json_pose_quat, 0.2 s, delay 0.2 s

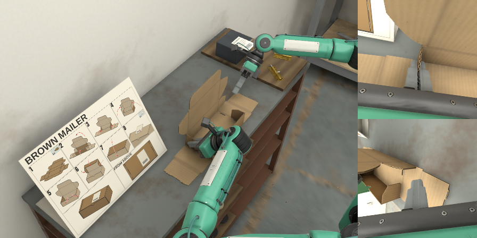R 698 -170 866, 3 72 -70, 39 -65 -65, 0. L 665 136 853, 77 5 -63, 7 -100 0, 2. Base. Camera 157 809 1891, 44 -52 -74, -76 -65 0
{"right": {"position": [0.698, -0.170, 0.866], "rotation": [0.378, -0.904, -0.179, -0.089], "gripper": 0.000}, "left": {"position": [0.665, 0.136, 0.853], "rotation": [0.015, -0.903, -0.031, -0.429], "gripper": 0.002}, "base": [0.000, 0.000, 0.000]}

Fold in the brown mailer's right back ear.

{"right": {"position": [0.739, -0.137, 0.853], "rotation": [0.406, -0.912, -0.006, -0.052]}, "left": {"position": [0.667, 0.137, 0.849], "rotation": [0.016, -0.900, -0.032, -0.435], "gripper": 0.000}}
